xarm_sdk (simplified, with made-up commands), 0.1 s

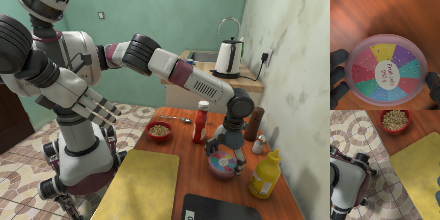R 491 74 276, -33 51 -79, 91 39 -12, 126, tips 0 -76 145, 23 74 147, 0 74 147, -23 74 147. L 695 441 55, -1 0 -100, 100 0 -1, 99, tips 0 60 145, 23 -52 147, 0 -57 146, -23 -53 146. Camera 940 37 496, -74 46 -49, 52 85 1
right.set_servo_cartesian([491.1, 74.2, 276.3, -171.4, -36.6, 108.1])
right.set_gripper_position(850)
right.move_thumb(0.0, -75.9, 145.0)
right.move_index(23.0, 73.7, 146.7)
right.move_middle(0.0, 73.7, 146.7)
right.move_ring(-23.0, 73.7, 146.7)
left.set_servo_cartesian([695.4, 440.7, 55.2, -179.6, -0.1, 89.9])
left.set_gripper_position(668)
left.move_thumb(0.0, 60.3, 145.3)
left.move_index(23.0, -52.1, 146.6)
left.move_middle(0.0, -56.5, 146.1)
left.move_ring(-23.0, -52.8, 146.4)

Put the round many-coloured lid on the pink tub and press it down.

right.set_servo_cartesian([491.4, 74.5, 276.5, -171.4, -36.6, 108.1])
right.move_thumb(0.0, -75.3, 145.1)
right.move_index(23.0, 73.6, 146.8)
right.move_middle(0.0, 73.6, 146.8)
left.set_servo_cartesian([695.5, 441.4, 52.7, -179.8, 0.0, 89.9])
left.set_gripper_position(568)
left.move_thumb(0.0, 44.0, 146.4)
left.move_index(23.0, -47.0, 147.1)
left.move_middle(0.0, -42.4, 147.3)
left.move_ring(-23.0, -45.9, 146.8)
